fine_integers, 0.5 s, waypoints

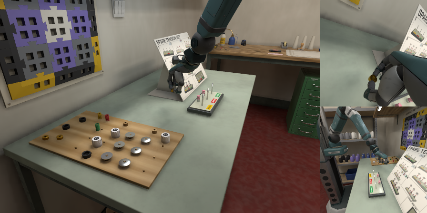R 535 -333 84, 9 10 -99, 67 -74 -1, 6, tips 18 31 106, 18 61 108, 6 43 68. Base. Camera 316 395 375, 32 -85 -42, -93 -36 0
53474,-33345,8438,-28709,-11133,-1912,617,1784,3101,10567,1799,6095,10757,640,4341,6800,0,0,0

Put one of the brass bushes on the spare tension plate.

42849,-50314,8407,-30372,-6569,-1961,467,1780,3178,10500,1830,5818,10620,640,4346,6818,24,0,-5
